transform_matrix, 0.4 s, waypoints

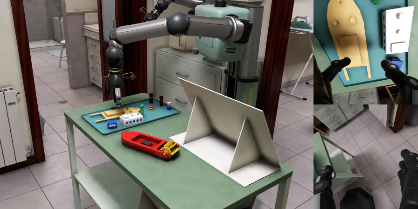R 372 -468 302, 68 4 -73, -15 -97 -20, 126, tips 0 -75 145, 23 74 147, 0 74 147, -23 74 147. L 652 169 89, 0 -1 -100, 2 100 -1, 59, tips 0 39 145, 23 -100 132, 0 -37 146, -23 -103 129. Base. Camera 900 1587 654, -28 -88 -37, -95 30 1
right matrix: 0.718 -0.155 0.679 0.372 -0.246 -0.968 0.040 -0.468 0.651 -0.196 -0.733 0.302; gripper: 0.126; thumb: 0.000 -0.075 0.145; index: 0.023 0.074 0.147; middle: 0.000 0.074 0.147; ring: -0.023 0.074 0.147
left matrix: -1.000 0.017 -0.002 0.652 0.017 1.000 -0.009 0.169 0.002 -0.009 -1.000 0.089; gripper: 0.059; thumb: 0.000 0.039 0.145; index: 0.023 -0.100 0.132; middle: 0.000 -0.037 0.146; ring: -0.023 -0.103 0.129
base: 0.000 0.000 0.000

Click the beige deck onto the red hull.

right matrix: 0.717 -0.154 0.680 0.372 -0.246 -0.969 0.039 -0.468 0.653 -0.195 -0.732 0.302
left matrix: -0.982 -0.190 -0.002 0.651 -0.190 0.982 -0.013 0.128 0.004 -0.012 -1.000 0.061; gripper: 0.060; thumb: 0.000 0.040 0.145; index: 0.023 -0.103 0.129; middle: 0.000 -0.037 0.147; ring: -0.023 -0.102 0.130
